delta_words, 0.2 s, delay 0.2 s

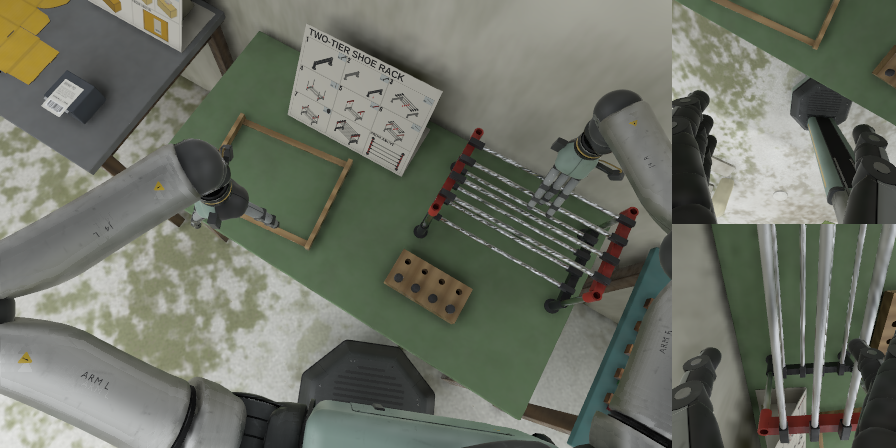R 512 976 409, 0 100 -1, -51 -1 -86, 121, tips 0 -70 146, 23 99 132, 0 68 147, -23 103 128. L -206 817 259, 0 100 -1, 99 0 -14, 126, tips 0 76 145, 23 -74 147, 0 -74 147, -23 -74 147. Base. Camera 1260, -1 96 29, 100 1 0

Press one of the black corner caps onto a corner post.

R left 52 up 3 near 54 tipaway 0 close 28t500513500i500503497m500483499r500499500 L near 1 tipaway 0
